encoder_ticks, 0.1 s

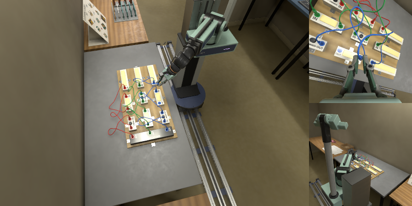R joints 46 93 13 13 -27 -73 21, 374 -471 180, -7 -54 -84, -88 -36 31, 12. Torso joints 705. Base. Camera 1062 -665 1096, -50 12 -86, 22 98 0
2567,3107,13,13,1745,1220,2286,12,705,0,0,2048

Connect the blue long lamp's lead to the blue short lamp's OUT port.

2489,3068,12,12,1690,1266,2531,0,705,0,0,2048
